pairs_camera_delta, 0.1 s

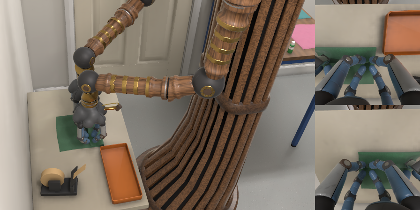R -303 31 1689, -10 74 67, -50 54 -67, 22, tips 0 -22 179, 20 0 179, 0 20 178, -20 0 178. L -266 126 1590, -10 74 67, 86 40 -32, 22, tips 0 21 179, 20 0 179, 0 -20 178, -20 0 178. Base. Camera 1213, 10 -74 -67

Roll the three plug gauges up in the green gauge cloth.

R: position x=+0 y=+0 z=+0 rotation rx=+0.0 ry=+0.0 rz=+0.0 grip=+4 thumb thumb_x=+0 thumb_y=-1 thumb_z=+0 index index_x=+3 index_y=+0 index_z=+0 middle middle_x=+0 middle_y=+3 middle_z=+1 ring ring_x=-3 ring_y=+0 ring_z=+0 | L: position x=+0 y=+0 z=+0 grip=+4 thumb thumb_x=+0 thumb_y=+3 thumb_z=+1 index index_x=+3 index_y=+0 index_z=+1 middle middle_x=+0 middle_y=-2 middle_z=+1 ring ring_x=-3 ring_y=+0 ring_z=+0
